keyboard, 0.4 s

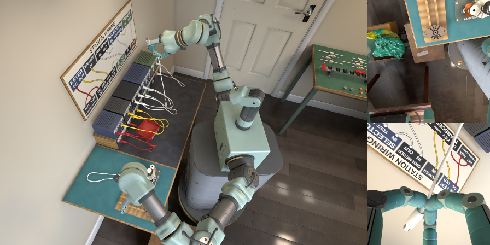R -112 618 801, -81 53 25, -20 15 -97, 0, tips 0 -11 133, 2 0 131, -5 5 131. L -117 880 227, 0 100 0, -5 0 100, 142, tips 0 82 147, 71 -41 147, -71 -41 147. Base. Camera 1190, 4 83 56, 100 -5 0

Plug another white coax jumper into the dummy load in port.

R> s1 L> s1
